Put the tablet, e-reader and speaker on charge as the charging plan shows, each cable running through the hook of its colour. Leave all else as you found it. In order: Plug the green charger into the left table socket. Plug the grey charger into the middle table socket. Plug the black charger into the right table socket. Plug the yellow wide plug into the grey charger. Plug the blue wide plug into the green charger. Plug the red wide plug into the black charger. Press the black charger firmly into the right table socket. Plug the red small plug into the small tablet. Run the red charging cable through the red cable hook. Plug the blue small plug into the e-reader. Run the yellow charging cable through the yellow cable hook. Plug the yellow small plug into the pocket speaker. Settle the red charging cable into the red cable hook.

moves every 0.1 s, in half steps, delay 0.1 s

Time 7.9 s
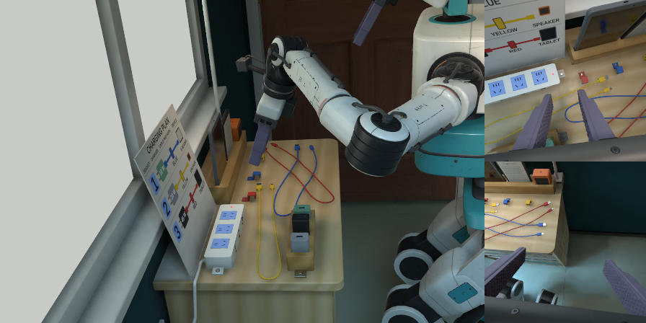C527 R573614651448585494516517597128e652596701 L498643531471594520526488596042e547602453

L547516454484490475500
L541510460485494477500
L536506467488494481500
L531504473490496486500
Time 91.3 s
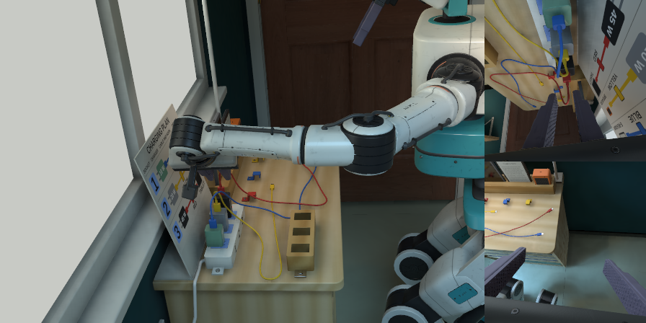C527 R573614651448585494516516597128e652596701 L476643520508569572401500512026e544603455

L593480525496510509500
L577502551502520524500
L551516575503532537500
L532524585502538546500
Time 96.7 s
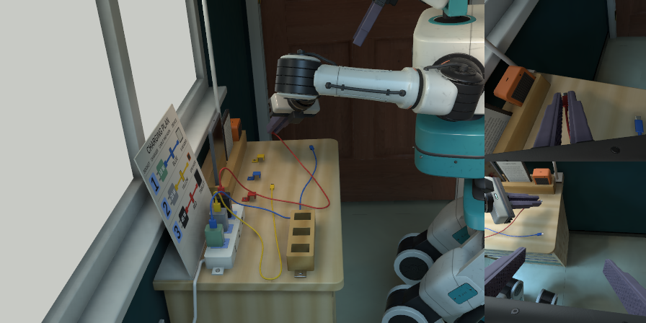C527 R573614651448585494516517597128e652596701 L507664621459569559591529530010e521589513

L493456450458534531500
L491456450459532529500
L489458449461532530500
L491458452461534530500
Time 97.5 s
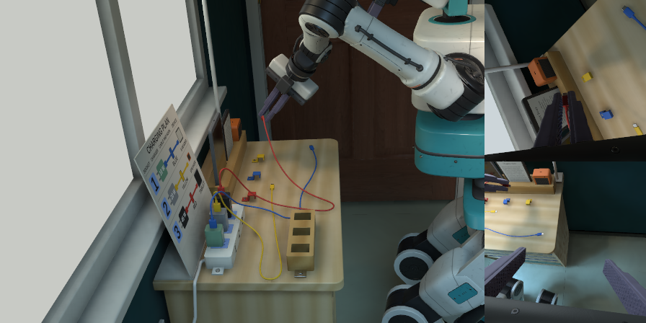C527 R574614651448585494516517597128e653596701 L502644599449577538563563455010e537557507

L473464447455538517500e505500464
L469466447455538517500
L467466447455538517500
L467466447455538517500
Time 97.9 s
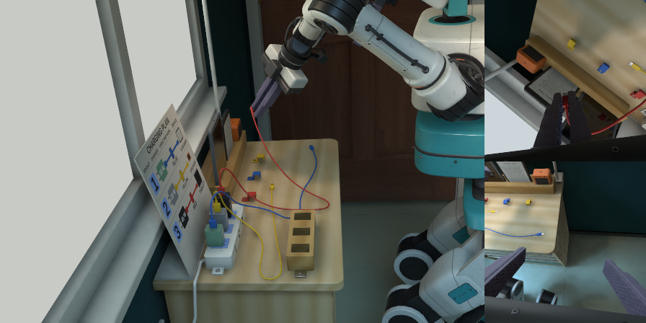C527 R573614651448585494516517597128e652596701 L496636587447580527536550421010e540555499

L467466447454538515500
L465464446454538515500
L463466452458536514500e498510478
L461472457463532514500
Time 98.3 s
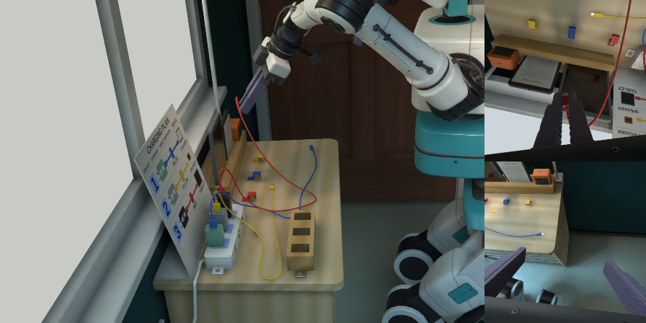C527 R573614651448585494516517597128e652596701 L488628575443581515505521402010e542554495

L450486473473522509500
L444496489485512507500
L451504500
L462506505
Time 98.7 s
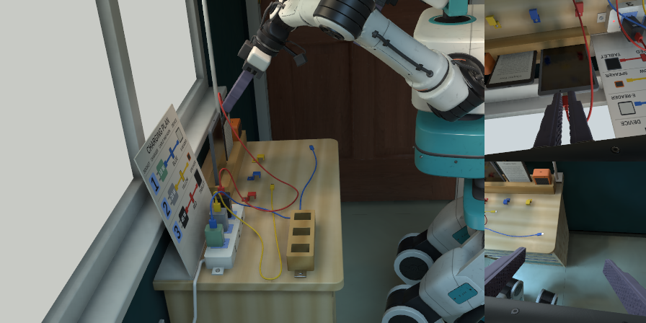C527 R574614651448585494516517597128e652596701 L478625569440579508487500401010e540557493

L480504503
L494500500e494508498
hold
L500500500
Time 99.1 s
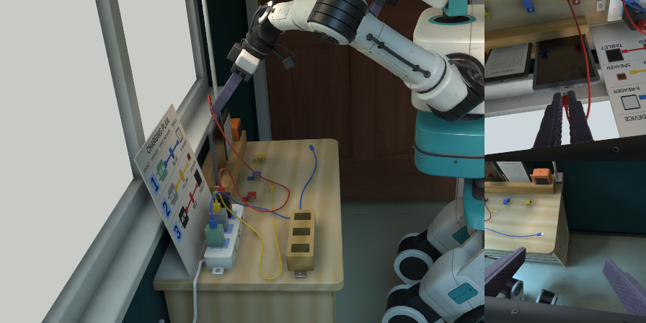C527 R573614651448585494516517597128e652596701 L473625570439579508487500401010e538559494

L500502500502500494500
L500506496514500473500
L498508493525502456500
L498510495519502467500
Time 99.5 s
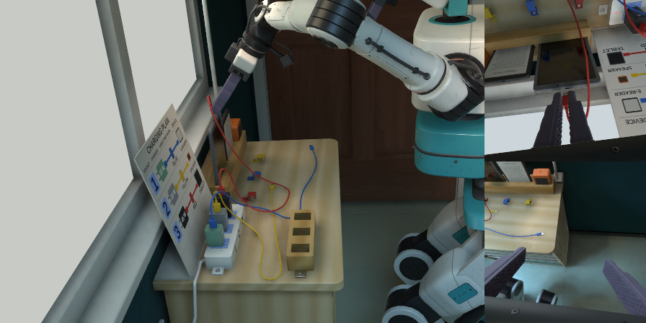C527 R574614651448585494516517597128e652596701 L473626569446583511487505401010e537561492

L499510497
L497506501
L494504500500500500500
L492504499
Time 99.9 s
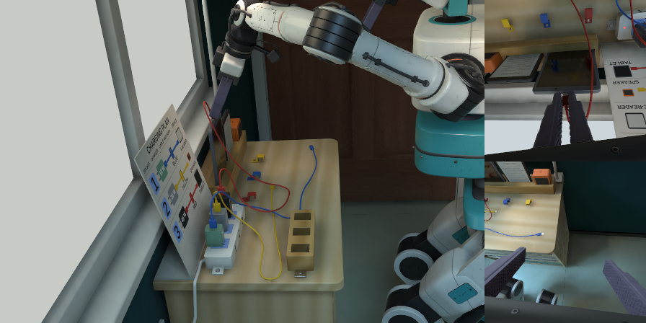C527 R574614651448585494516517597128e652596701 L472627568459589519488515402010e535566489

L493502497
L494502493
L495504492499500502500
L500504496493500512500
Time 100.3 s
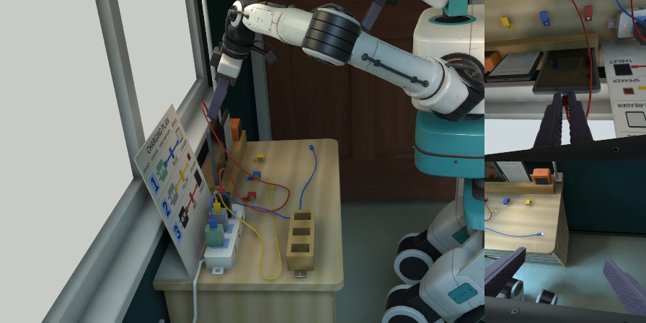C527 R574614651448585494516517597128e652596701 L471628568459589520487516402010e534567489

L503506499487498523500
L506508502484498526500e512472519
L507510503484500524500e510472525
L507516503486500514500
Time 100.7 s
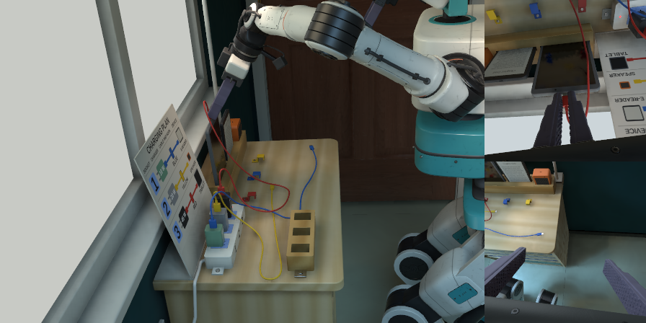C527 R574614651448585494516517597128e652596701 L471628568446583514486507401010e536563490

L506522500
L504530500495500496500
L504536500497500492500
L504536500
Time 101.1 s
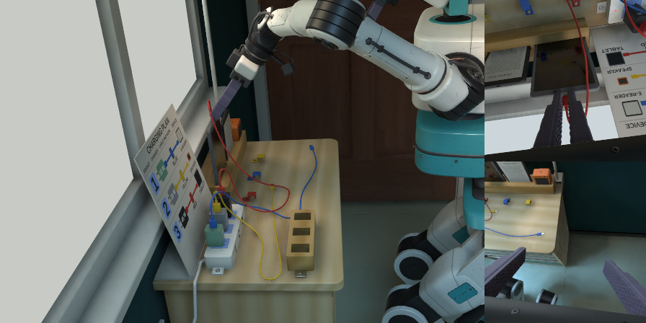C527 R574614651448585494516517597128e653596701 L472629569440579509486500401010e537561493

L503528499
hold
hold
L503516499499500491512
L503504499
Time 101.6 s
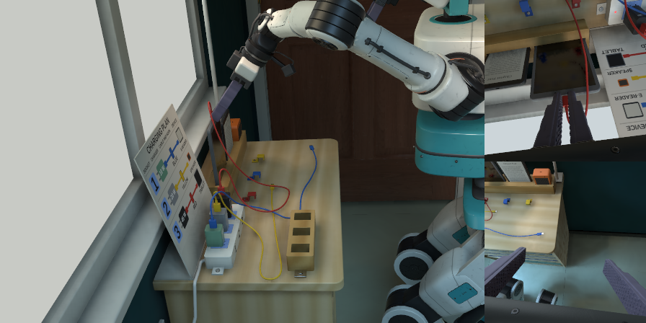C527 R574614651448585494516517597128e653596701 L472630569440579508486500401010e536561494

L500502500
hold
L500498500
L503496499
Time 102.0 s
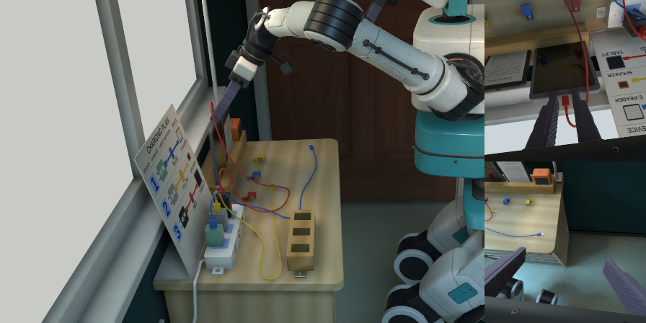C527 R573614651448585494516517597128e653596701 L472630569443582508486500401022e536561494

L511484498
L522466498
L534448496e525474490
L543442495500498500493
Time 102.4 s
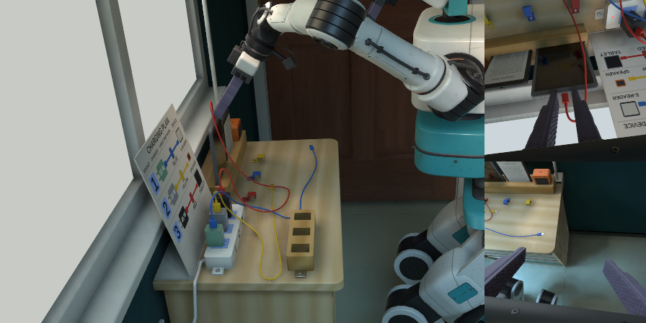C527 R573614651448585494516517597128e653596701 L475626568443582508486500401022e538560492

L547454494504488495500
L548480492511476489500
L541516494516464485500
L534542494520454482500e498498510
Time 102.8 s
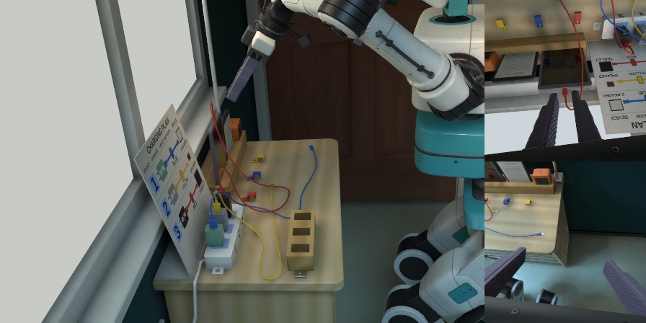C527 R574614651448585494516517597128e652596701 L485617567445583506495505400019e543555490

L532556495523450479500e494502511
L532554495523448479500
L532556495522448481500
L534556496520448480500
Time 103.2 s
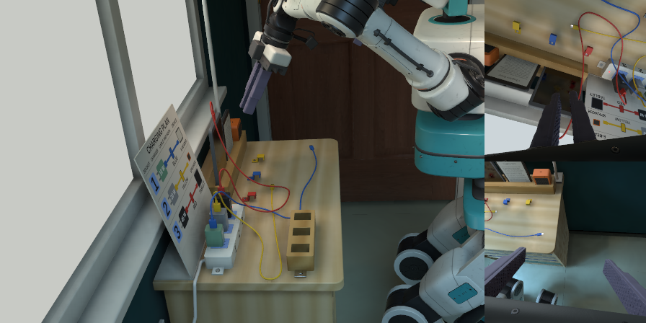C527 R573614651448585494516517597128e652596701 L493627566457590502534519408015e541556492

L532556495520448480500e490510503
L530560494518448481500e488514504
L530562494513446482500e476530502
L531562492512444481500e474534501
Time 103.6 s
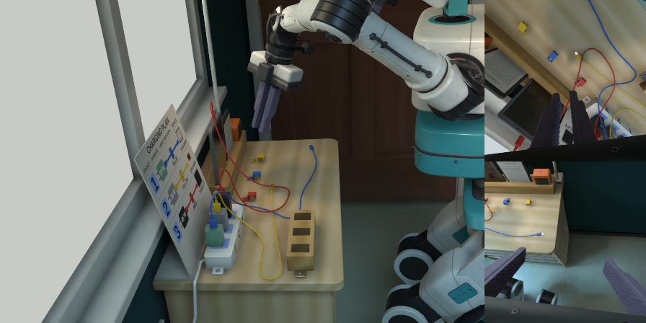C527 R573614651448585494516517597128e653596701 L500640564469595502570524433015e539558493

L529564492511444483500e481524506
L529566492509444482500e479530505
L528566494507444481500e474542501
L528564494506444483500
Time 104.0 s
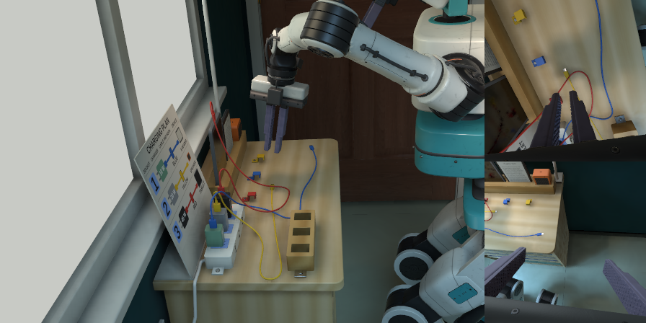C527 R574614651448585494516517597128e652596701 L506654563483599499594516471015e534565494

L526560493506448483500
L526554495506452485500e480544490
L519542496504464489500e483540489
L512528496503478493500
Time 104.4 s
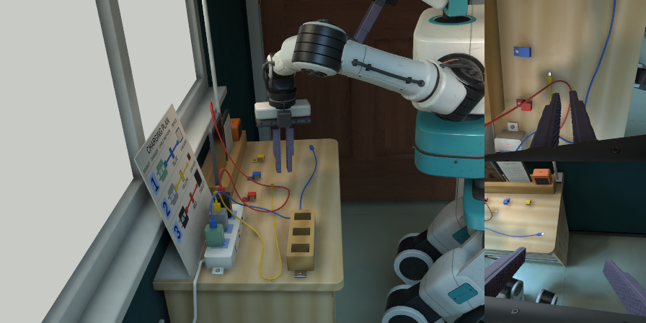C527 R574614651448585494516517597128e652596701 L512668561496600499599504511015e529574493

L504512500501490496500
hold
hold
hold
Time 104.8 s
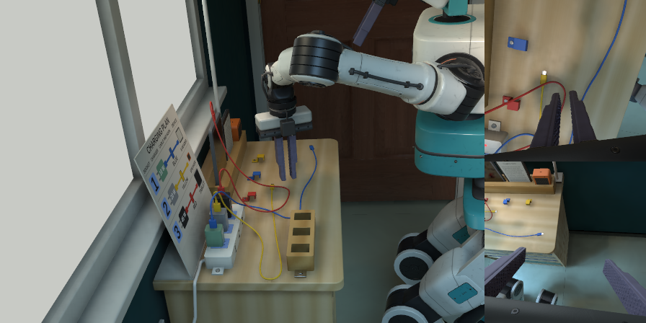C527 R573614651448585494516517597128e653596701 L514672561500600500598500522015e528577492

L500508500500510500500
L500520500500518500500
L498530499500522500500
L498534499500522500500
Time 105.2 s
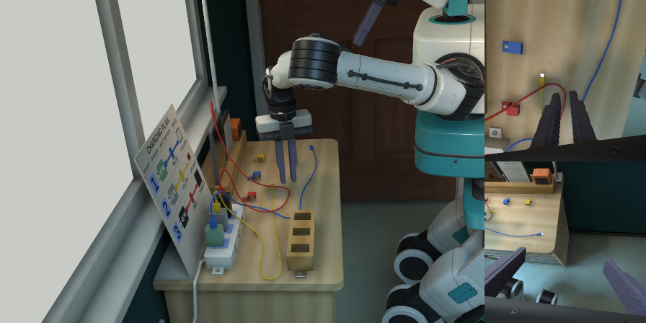C527 R573614651448585494516517597128e653596701 L514675561500600500599500513015e527578493

L500532500
L500528500500504500500
L500516500
hold
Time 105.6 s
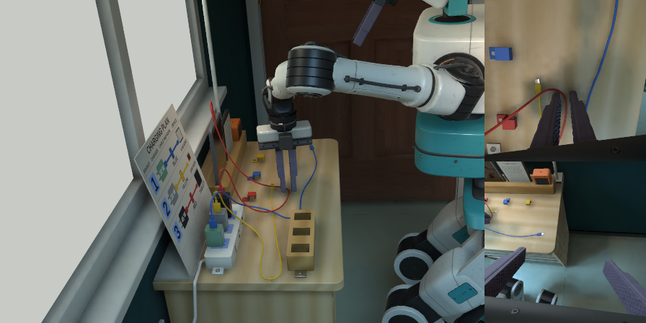C527 R574614651448585494516517597128e653596701 L514680561500600500600500504015e525582494

L500508500500500500485
hold
L500508500
hold
hold
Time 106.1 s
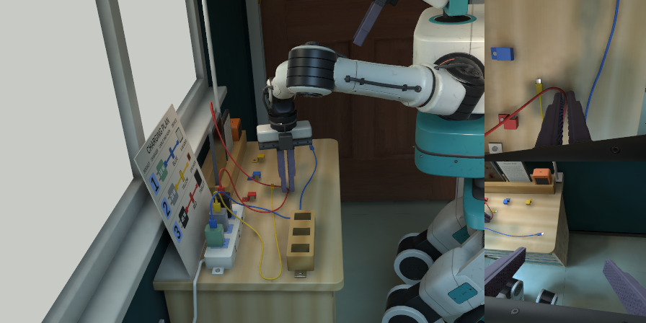C527 R574614651448585494516516597128e653596701 L513680561499600500600501504003e525582493

hold
hold
hold
hold
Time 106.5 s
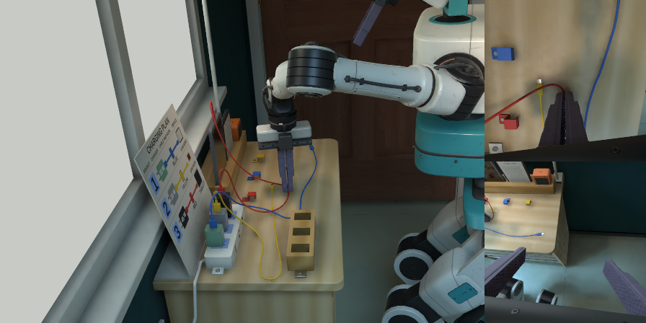C527 R574614651448585494516517597128e653596701 L513680561499600500600501504002e525582493

hold
L505488498
L500468494497502497500e508482497
L473466475487508499500e507480505
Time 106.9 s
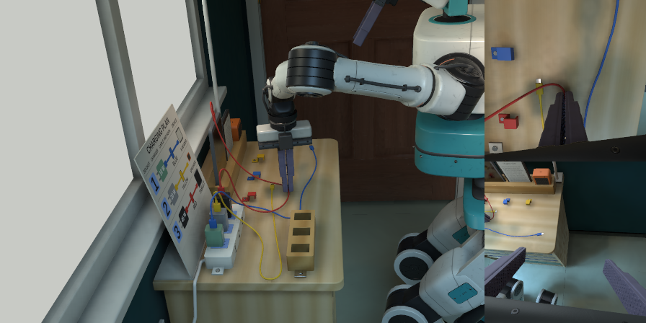C527 R573614651448585494516517597128e653596701 L513680561500600500600500504002e526582493

L448478452478516502500e499492513
L434490443474520501500e491514512
L436500444472518500500e489520517
L451516460480512503500
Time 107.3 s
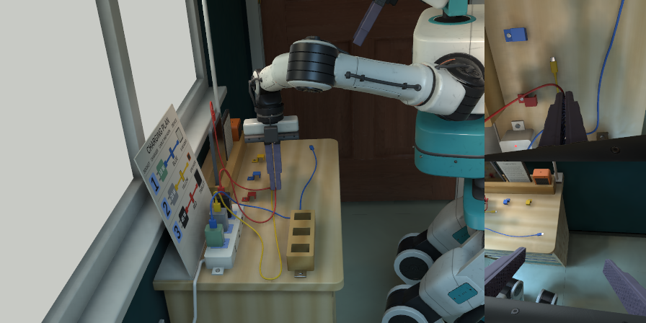C527 R573614651448585494516517597128e652596701 L504674552499599486600500493002e526581494

L467524479488508504500
L475526493495506507500
L478522500501502509500e494518500
L481514504502502511500e497516492
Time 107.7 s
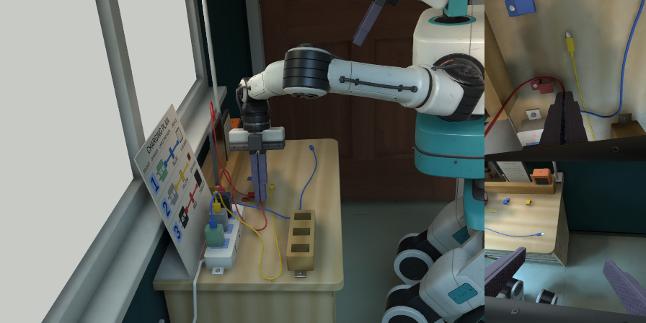C527 R573614651448585494516517597128e652596701 L495679546496597476599501486002e524584498

L480504503503504516500e500510489
L478504502502504518500
L476504502503504516500
L478502500505504515500
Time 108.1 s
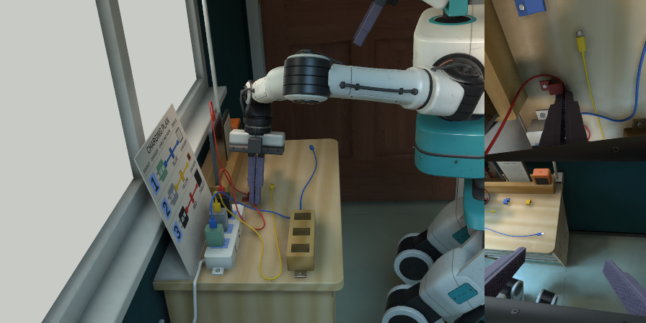C527 R574614651448585494516517597128e652596701 L491680547485596478598511484002e524586496

L481502499508506514500
L486502497509508510500
L489502496513508505500
L491502496514508503500
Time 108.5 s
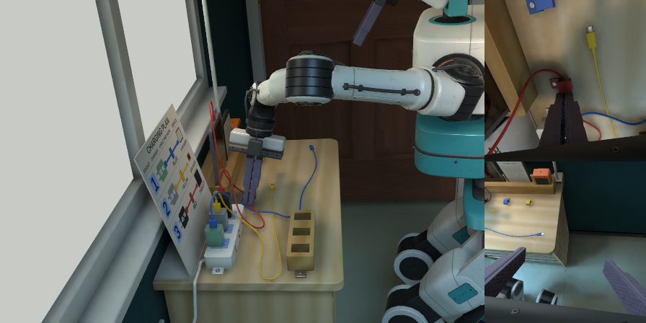C527 R574614651448585494516517597128e652596701 L487680547475595483596521480002e525586492

L491502495513510505500
L493502491514510503500
L493502485515508499500
L492500482517506500500
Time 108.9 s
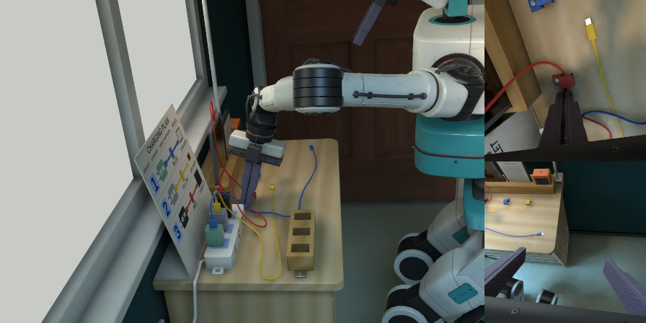C527 R573614651448585494516517597128e652596701 L485680546472596496593526476002e527588483

L494496483515506499500
L497484490509506499500
L500476496504502500500
L501484498
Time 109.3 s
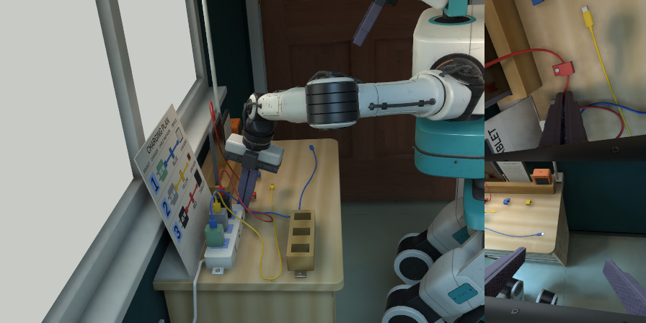C527 R573614651448585494516517597128e652596701 L484678543473596507592528474002e532590473

L498494499
hold
hold
L500500500500500500512
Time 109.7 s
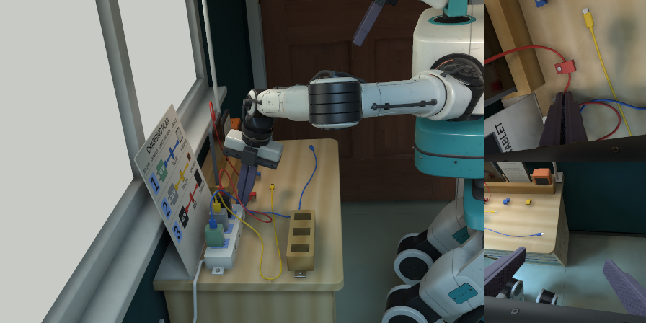C527 R573614651448585494516517597128e652596701 L484676542473596508592528474002e533590472

hold
hold
hold
hold
hold
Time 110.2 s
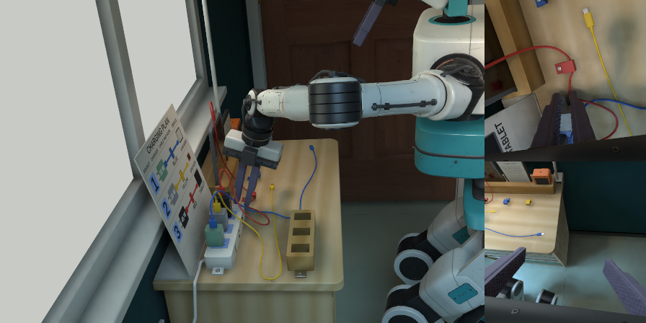C527 R573614651448585494516517597128e652596701 L484676542473596508592528474014e533590472

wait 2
L500496500
L505480498
L512460496e512478492
L526440495
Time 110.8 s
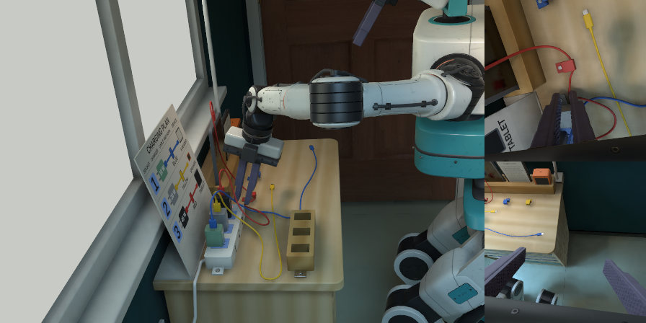C527 R573614651448585494516517597128e652596701 L485673542473596508592528474014e533589471

L538426495500500500509
L559426503503500499500
L576438520508498497500
L572464557518494492500
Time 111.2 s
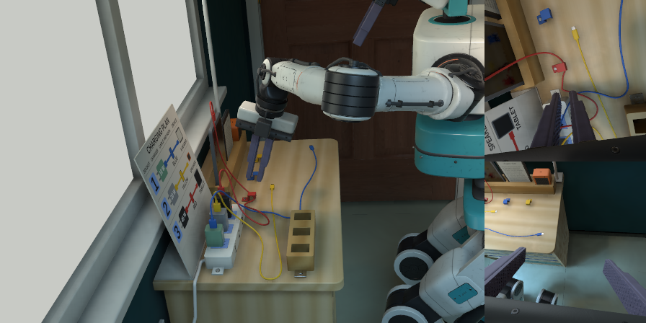C527 R573614651448585494516517597128e652596701 L495658542473596510592529475014e538584466

L561490594528492487500e488490519
L554506610535492488500e481496527
L552508616537492488500e477504528
L552510616537494486500e474510529
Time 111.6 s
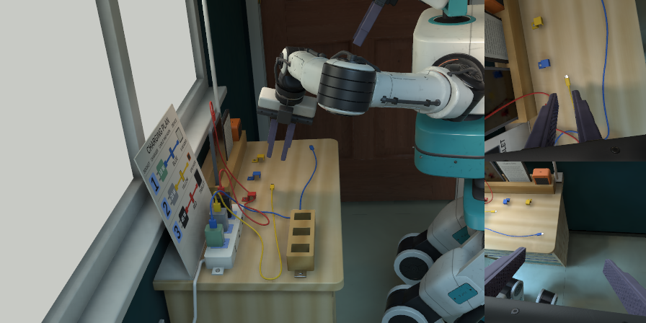C527 R573614651448585494516517597128e652596701 L509655562479593529596526487023e537582469

L552514616538494484500e472514534
L550516615540494485500e472518541
L550518615538494484500
L549522613538494484500
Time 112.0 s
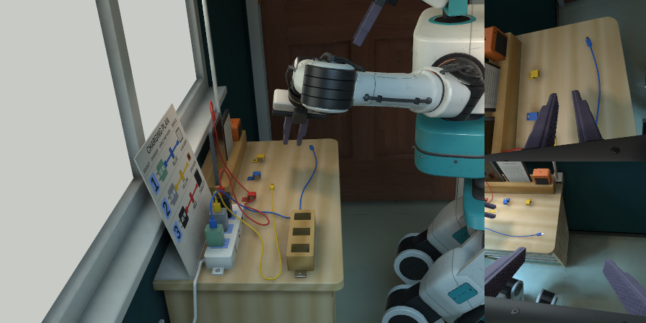C527 R573614651448585494516516597128e652596701 L520658588487584553598517498023e531585477

L548524610538494484500
L548522604535494486500
L543520595531496486500
L532516572526498488500
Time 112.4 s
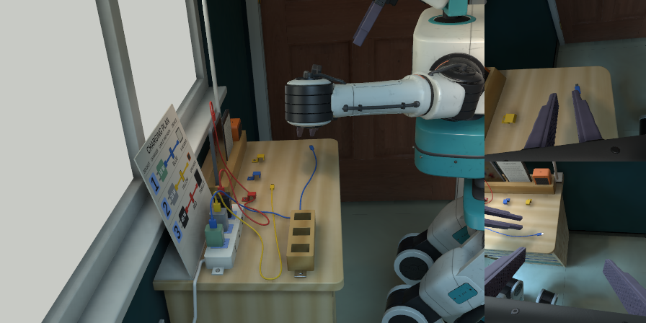C527 R573614651448585494516516597128e652596701 L531663611492569572600505505023e523595489

L521510546517498494500
L510504523510498497500
hold
hold
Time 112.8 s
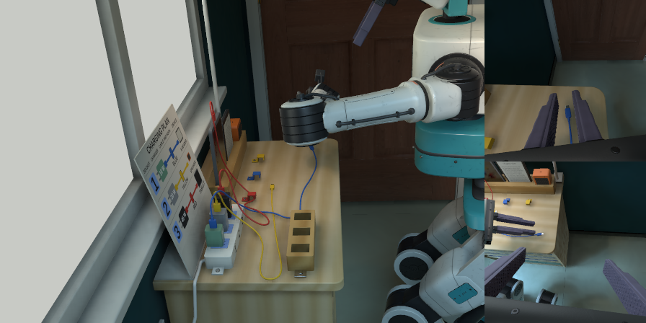C527 R573614651448585494516516597128e652596701 L535665620494562579600500507023e521607495

hold
L499522502
L499542504500498500500e499526508
L499546504e500530511
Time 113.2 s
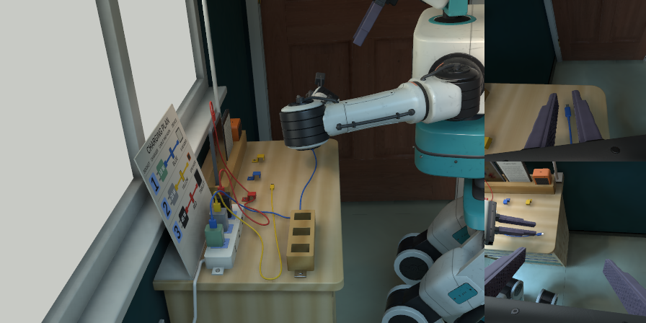C527 R574614651448585494516517597128e652596701 L535668620494561579600500507023e521609495

L499542502e502534505
L500540500
L500532500
L500518500
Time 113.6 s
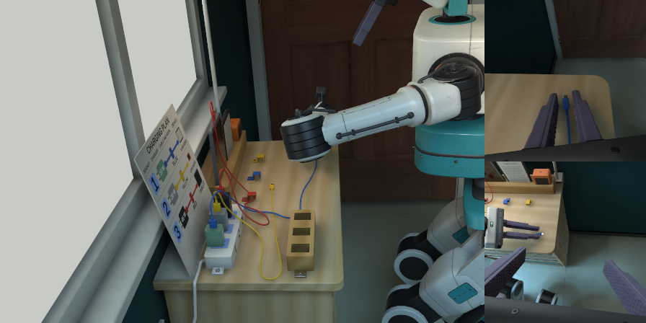C527 R573614651448585494516517597128e653596701 L535678620494561579600500508023e521616497

hold
hold
L500502500498500499476
hold
hold
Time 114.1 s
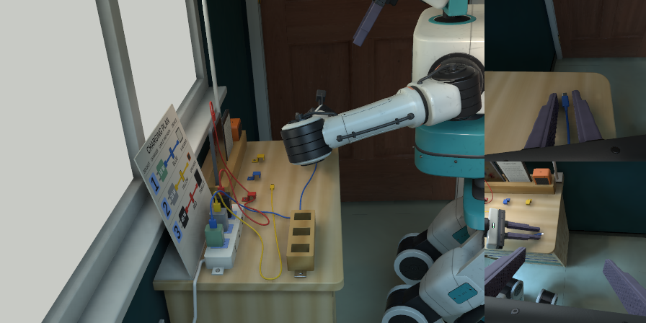C527 R573614651448585494516516597128e653596701 L535679620494561579600500508023e522617497

hold
hold
hold
L499482497
L493464489
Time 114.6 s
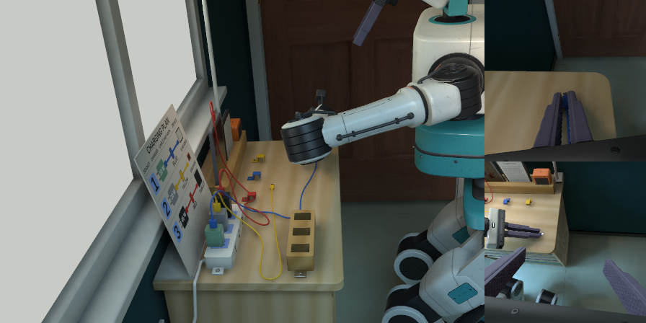C527 R573614651448585494516517597128e653596701 L535679620494562578600500508010e522617497

L472458461500498500500
L450468430
L438478410500498500500
L435486407500496500500e535434425
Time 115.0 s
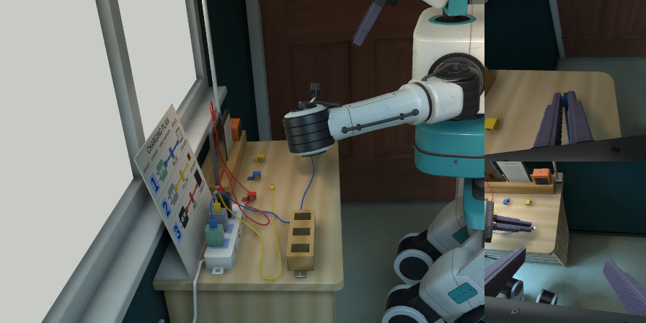C527 R573614651448585494516517597128e653596701 L528671611493562578600500509010e523608487

L444492421
L452494435500498500500
L454494440498496499500e527464463
L451492437498496499500e535516443
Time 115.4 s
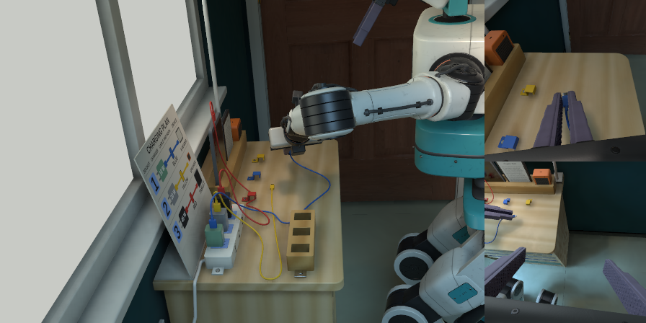C527 R573614651448585494516517597128e653596701 L516669594491561579599500511010e530594474

L449494427500498500500e543548431
L452500435500498500500e538544446
L462518475500496500500
L474534518499494502500
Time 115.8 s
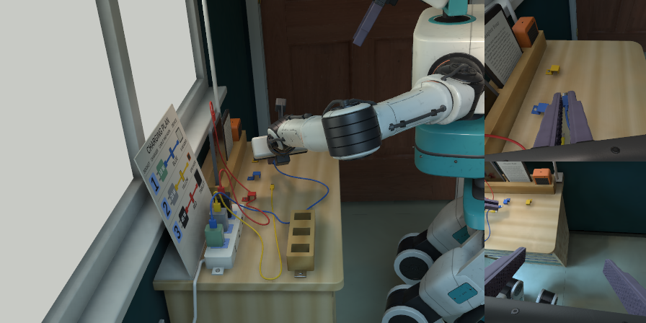C527 R573614651448585494516517597128e653596701 L505667579489562578599499514010e539600461

L487540546499494502500
L498540557500494500500e456492565
L496528545500490500500e469506548
L487514523500484500500
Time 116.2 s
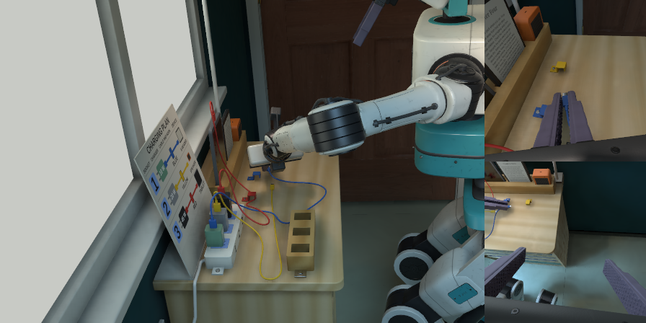C527 R573614651448585494516516597128e652597701 L502676587486562577598500518010e531600471

L479504509500480500500
L473504505500478500500
L469504503500474500500
L465504502502472501500
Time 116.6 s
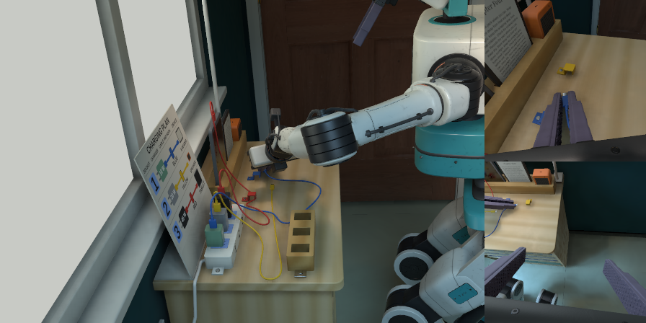C527 R573614651448585494516516597128e652596701 L498678591476562575595500531010e530608473

L466502500502472501500
L467502496500474500500
L472492496500478500500
L479474499500484500500
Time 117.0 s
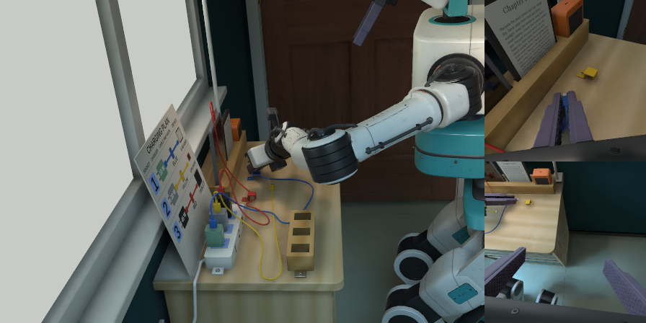C527 R573614651448585494516517597128e652596701 L490678591461562568586499550010e530617474

L490450505499490502500
L496432509
L498426510491504507500
L500428511480512514500
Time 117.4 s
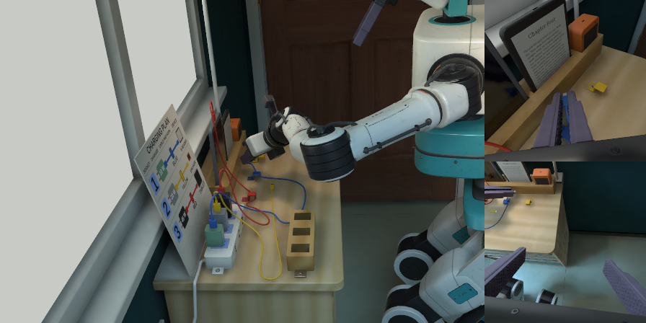C527 R573614651448585494516517597128e652596701 L487669591454561565582500558010e529614475

L505448510469522520500
L507468509461530528500
L507478509458534531500
L507478509458536531500e489448541
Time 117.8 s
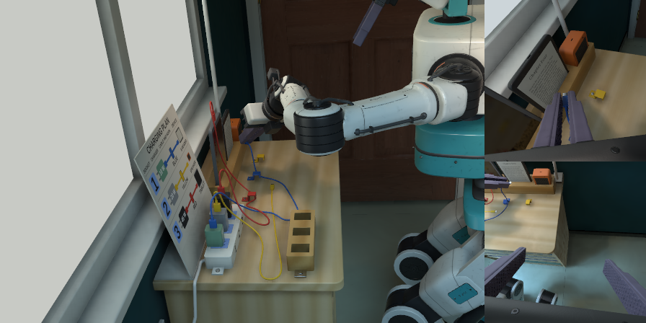C527 R573614651448585494516516597128e652596701 L488657594454567558588525541010e526603480

L507478509457536529500
L508478507457534529500
L508478507459534529500
L507476509458536531500
